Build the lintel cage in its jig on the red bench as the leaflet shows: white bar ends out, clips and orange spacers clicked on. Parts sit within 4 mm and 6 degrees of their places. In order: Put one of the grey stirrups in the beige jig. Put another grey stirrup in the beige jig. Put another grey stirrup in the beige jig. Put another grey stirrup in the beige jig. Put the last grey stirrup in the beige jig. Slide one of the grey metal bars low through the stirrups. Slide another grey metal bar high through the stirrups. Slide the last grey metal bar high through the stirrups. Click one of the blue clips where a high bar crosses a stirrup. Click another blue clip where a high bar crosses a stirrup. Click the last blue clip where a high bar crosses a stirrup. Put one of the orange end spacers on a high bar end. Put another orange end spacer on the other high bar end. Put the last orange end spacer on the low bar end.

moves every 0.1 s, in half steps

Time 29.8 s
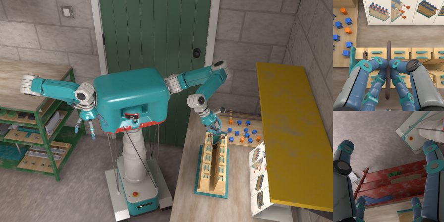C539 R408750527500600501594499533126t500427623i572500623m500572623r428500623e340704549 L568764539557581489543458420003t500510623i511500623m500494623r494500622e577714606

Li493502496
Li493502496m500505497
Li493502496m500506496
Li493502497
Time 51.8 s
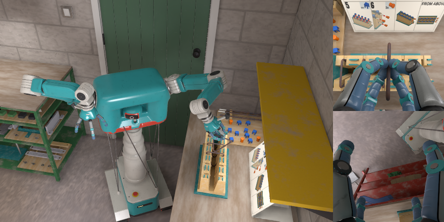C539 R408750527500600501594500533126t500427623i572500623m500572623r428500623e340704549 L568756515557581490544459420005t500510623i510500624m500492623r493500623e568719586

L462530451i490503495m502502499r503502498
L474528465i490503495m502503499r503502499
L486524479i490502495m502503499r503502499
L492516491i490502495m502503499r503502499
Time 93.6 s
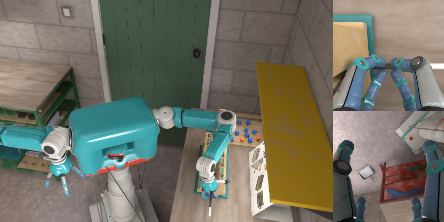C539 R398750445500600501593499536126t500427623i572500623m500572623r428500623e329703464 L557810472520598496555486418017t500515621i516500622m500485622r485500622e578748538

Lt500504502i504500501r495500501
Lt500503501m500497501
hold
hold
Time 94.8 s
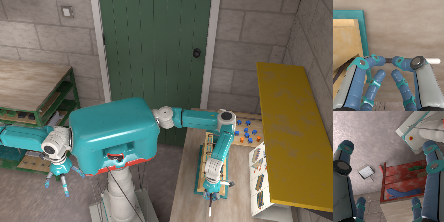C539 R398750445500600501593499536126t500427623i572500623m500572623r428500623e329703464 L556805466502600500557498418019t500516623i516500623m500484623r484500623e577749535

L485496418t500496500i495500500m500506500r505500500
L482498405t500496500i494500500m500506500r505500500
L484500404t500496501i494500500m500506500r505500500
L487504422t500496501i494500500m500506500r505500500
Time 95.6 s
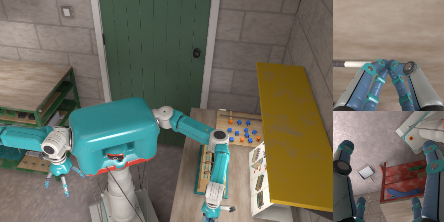C539 R398750445500600501593499536126t500427623i572500623m500572623r428500623e329703464 L551809438499600501557501418002t500508624i507500625m500493625r492500625e565755509

L503506525t500494497i490500495m500510495r509500496
L505496532
L506496538m500510495
L510498556
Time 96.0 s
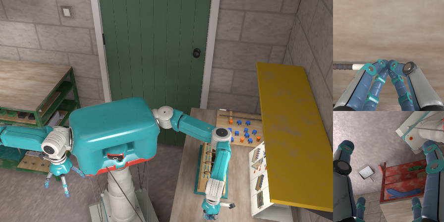C539 R398750445500600501593499536126t500427623i572500623m500572623r428500623e329703464 L552810444500600500557500418001t500507624i507500625m500493625r493500625e569755515

L512498573
L513496581t500495497m500509495
L513496578
L511498561i491500495
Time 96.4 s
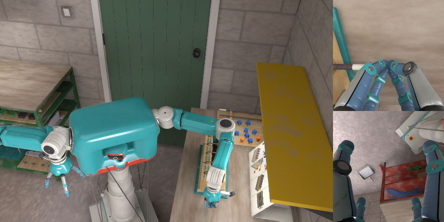C539 R398750445500600501593499536126t500427623i572500623m500572623r428500623e329703464 L555810461500600500557500418001t500507624i507500625m500493625r493500625e576753530

L509498545r507500495
L504498531i492500495
L503498522r507500496
L502498514m500508495
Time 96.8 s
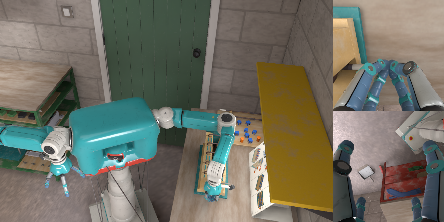C539 R398750445500600501593499536126t500427623i572500623m500572623r428500623e329703464 L556811468500600500557500418000t500507624i506500624m500494624r493500624e578751537

Li493500496
Lt500496497m500507496
Lr507500496
L501496506i494500496m500507496
L498490499t500499498i498500497m500503497r503500497
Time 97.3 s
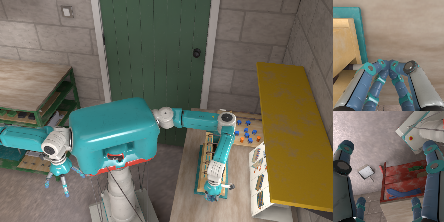C539 R398750445500600501593499536126t500427623i572500623m500572623r428500623e329703464 L557810468500600500557500418001t500508623i506500624m500493624r493500624e578751538

L497480490t500502500i503500499m500498499r498500499
Re500502500 L497460478501496498500t500512500i514500500m500486499r487500500e493482477
L498440473501488498500t500513500i516500500m500484499r486500500
L499424484504478498500i513500500m500487500
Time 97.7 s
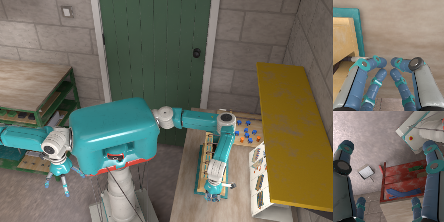C539 R398750445500600501593499536126t500427623i572500623m500572623r428500623e329703464 L556803464500600501561501421020t500517623i516500623m500484623r485500623e577748533

L504412501507470498500i506500500m500494500
L507408511505466496500
L509410515505466496500r499500500
L516422525507466498500
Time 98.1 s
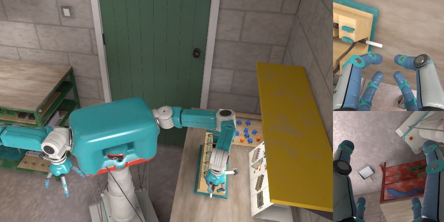C539 R398750445500600501593499536126t500427623i572500623m500572623r428500623e329703464 L558783466502600506578502438030t500522623i522500623m500478623r478500623e575740532

L525432540508466496500
L536454561506468495500t500499500i499500500m500501500r501500500
L546474578505472494500
L550494589505478494500
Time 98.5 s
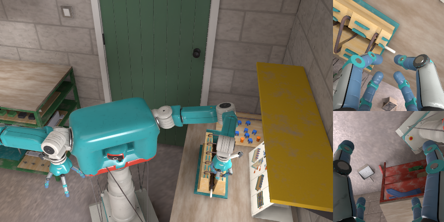C539 R398750445500600501593499536126t500427623i572500623m500572623r428500623e329703464 L566773478503599511591502459029t500521623i521500623m500479623r479500623e576736542

L551506590505480494500
L551512590505482494500
L553512592506484495500
L553512594506482495500
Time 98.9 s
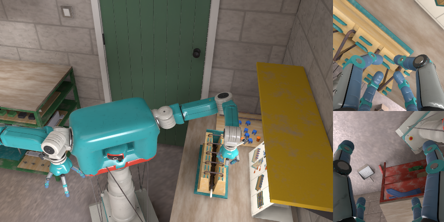C539 R398750445500600501593499536126t500427623i572500623m500572623r428500623e329703464 L577776498506599515596499473028t500521623i521500623m500479623r479500623e577734562

L552512593505482494500
L551512590505482494500
L551512590505482494500
L553512592505482494500
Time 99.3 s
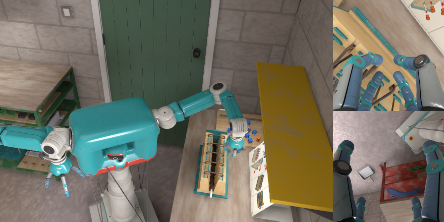C539 R398750445500600501593499536126t500427623i572500623m500572623r428500623e329703464 L589779519508598520599495487028t500521623i521500623m500479623r479500623e572731580

L552510593505482494500e471490561
L553510592505482494500e470492555
L551512590505484494500e470492548
L550512592505482494500
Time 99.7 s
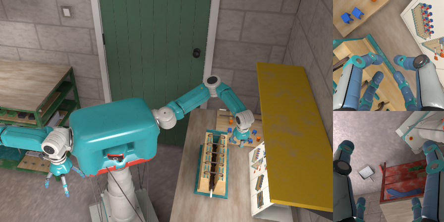C539 R398750445500600501593499536126t500427623i572500623m500572623r428500623e329704464 L601782539509597524600491500028t500521623i521500623m500479623r479500623e565729592

L547510592502482494500
L545512596502482494500
L542512599502482494500
L538510601502482494500
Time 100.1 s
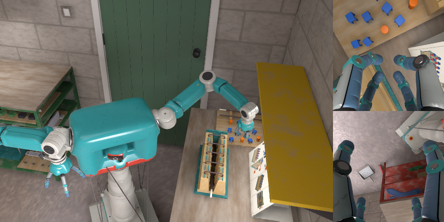C539 R398750445500600501593499536126t500427623i572500623m500572623r428500623e329704464 L611785560509596527598487514028t500521623i521500623m500479623r479500623e558726600

L534510600501484496500e475498529
L528510600500484497500e476502527
L524512602498482496500e476500524
L522510603498482496500e477500523
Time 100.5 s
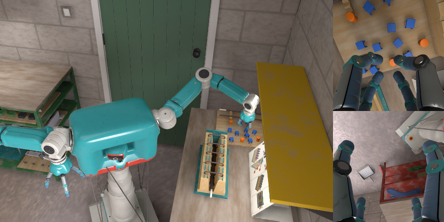C539 R398750445500600501593499536126t500427623i572500623m500572623r428500623e329704464 L618788583508596528595484527028t500521623i521500623m500479623r479500623e553726606

L519508606497484498500e481502521
L518510605497484498500e485504516
L516510606497482498500e490508513
L516510603497482498500e497514510
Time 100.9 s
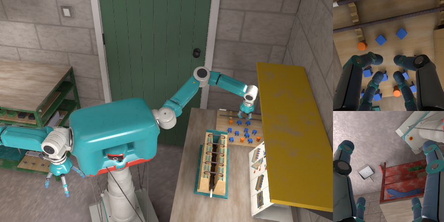C539 R398750445500600501593499536126t500427623i572500623m500572623r428500623e329704464 L622791606506596526590484540028t500521623i521500623m500479623r479500623e550727610

L518510605497484498500e502518507
L516510603497484498500e509520502
L516512596498484496500e518524496
L513520581500488497500e519530495
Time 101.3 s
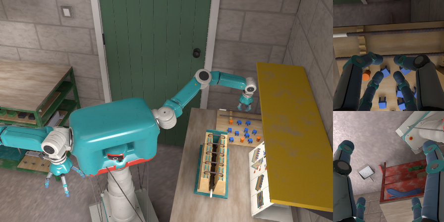C539 R398750445500600501593499536126t500427623i572500623m500572623r428500623e329703464 L626794629504597524584483551028t500521623i521500623m500479623r479500623e552731610

L510530559498492499500
L506530535
L503524515
L499512507
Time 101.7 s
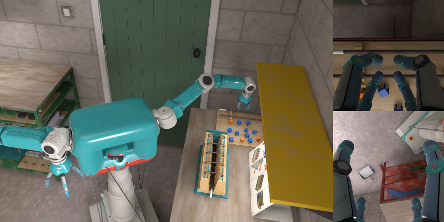C539 R398750445500600501593499536126t500427623i572500623m500572623r428500623e329704464 L627801638504597524582483555028t500521623i521500623m500479623r479500623e556737609

L499502502
hold
L500498500
L502500501
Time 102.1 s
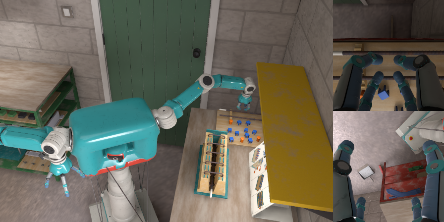C539 R398750445500600501593499536126t500427623i572500623m500572623r428500623e329704464 L627801638504597524582483554028t500521623i521500623m500479623r479500623e556737609

L510510503500500497500
L516522505
L515536507
L507544511
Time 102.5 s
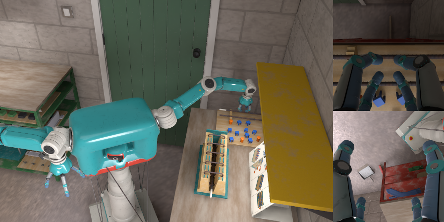C539 R398750445500600501593499536126t500427623i572500623m500572623r428500623e329704464 L630807639505597524582482555028t500521623i521500623m500479623r479500623e559741607

L503538512
L501528508
L500514503
hold
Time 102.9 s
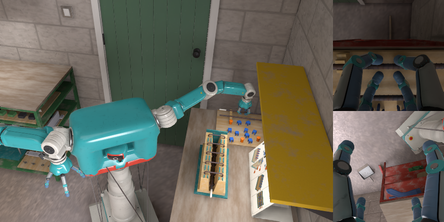C539 R398750445500600501593499536126t500427623i572500623m500572623r428500623e329704464 L630813641505597524582482555028t500521623i521500623m500479623r479500623e560746606

hold
Lt500497500i497500500m500503500r504500500
Lt500496500i496500500m500504500r505500500
Li496500500m500504500r505500500
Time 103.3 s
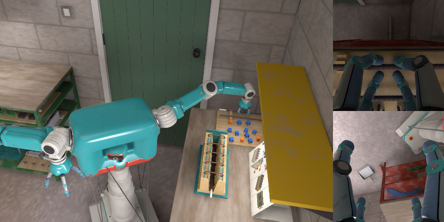C539 R398750445500600501593499536126t500427623i572500623m500572623r428500623e329704464 L630813641505597524582482555024t500518623i519500623m500481623r482500623e560746606

Lt500496500i496500500m500504500r505500500
Lt500496500i496500500m500504500r505500500
Lt500496500i496500500m500504500r505500500
Lt500500501i495500500m500505500
